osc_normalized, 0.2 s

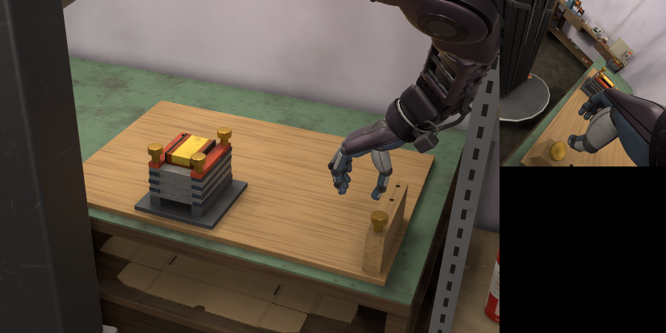R 275 -375 148, 0 0 -100, 14 99 0, 36, tips 13 15 104, 18 63 105, 3 64 105, -10 64 102, -23 66 91. Base. Camera -607 -414 700, 84 19 -51, 23 -97 1

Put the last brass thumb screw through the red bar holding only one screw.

[-0.027, -0.134, -0.007, -0.004, -0.010, -0.025, 0.12, 0.000, 0.000, 0.000, 0.000, 0.000, 0.000, 0.000, 0.000, 0.000, 0.000, 0.000, 0.000, 0.000, 0.000, 0.000, 0.000, 0.000, 0.000]
